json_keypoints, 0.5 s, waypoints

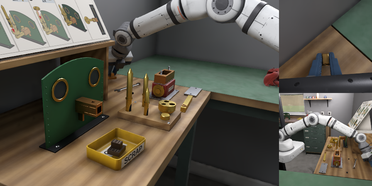R 895 -98 850, 54 -30 -79, -48 -88 0, 16. Camera 205 720 1132, 52 -79 -33, -82 -57 6
{"arm": {"points": [831.1, -62.9, 944.5, 904.0, -82.6, 849.6, 886.8, -114.1, 849.6]}}

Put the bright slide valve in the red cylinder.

{"arm": {"points": [829.0, -62.6, 959.5, 899.1, -89.7, 865.4, 889.4, -107.6, 865.4]}}
